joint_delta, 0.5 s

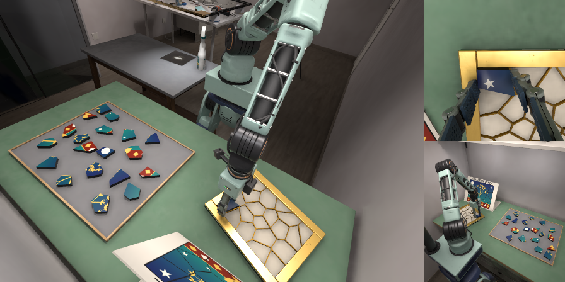R joints -49 47 -23 106 31 33 99, 441 250 43, 0 0 -100, -100 4 0, 53. Torso joints 405. Base. Camera 754 327 628, -62 -33 -71, -56 82 11

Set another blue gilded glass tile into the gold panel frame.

R499497499501499502501515 B500500500
